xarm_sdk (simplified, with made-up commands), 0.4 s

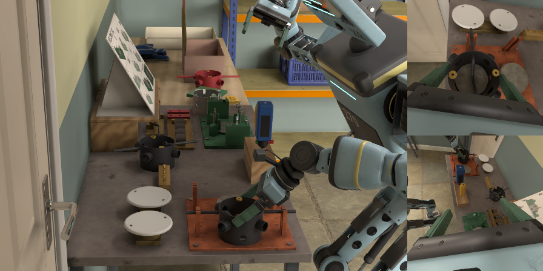R 324 -281 1171, 45 62 -64, 89 -24 40, 110. L 543 300 896, 65 -27 -71, -39 -92 -1, 110. Camera 950 1637 1630, -21 -91 -37, -98 22 2
right.set_servo_cartesian([324.1, -280.9, 1170.5, 148.2, -40.7, 97.1])
right.set_gripper_position(850)
left.set_servo_cartesian([543.1, 300.3, 896.4, -179.3, -45.0, -23.5])
left.set_gripper_position(850)

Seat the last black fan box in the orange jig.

right.set_servo_cartesian([324.1, -281.0, 1170.6, 148.2, -40.7, 97.1])
left.set_servo_cartesian([542.2, 299.2, 926.6, -179.2, -45.0, -23.5])
